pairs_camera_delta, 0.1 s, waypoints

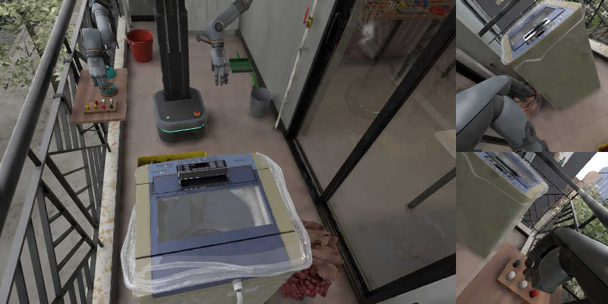R -584 -310 1278, -6 68 73, 25 72 -65, 0, tips 18 42 120, 24 57 122, 6 58 122, -13 40 64. L -60 -393 1380, -9 63 77, -29 -76 58, 96, tips 17 13 122, 29 -106 123, 6 -107 125, -18 -107 121. Base. Camera 1770, 9 -63 -77

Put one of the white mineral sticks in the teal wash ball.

R: position x=-22 y=+24 z=+7 rotation rx=-0.5 ry=+0.7 rz=+1.4 grip=+16 thumb thumb_x=-1 thumb_y=-11 thumb_z=+3 index index_x=+0 index_y=+7 index_z=+2 middle middle_x=+0 middle_y=+5 middle_z=+2 ring ring_x=+0 ring_y=+0 ring_z=+3 | L: position x=+0 y=+0 z=+0 | base forward=+0 left=+0 turn_left=+0.0
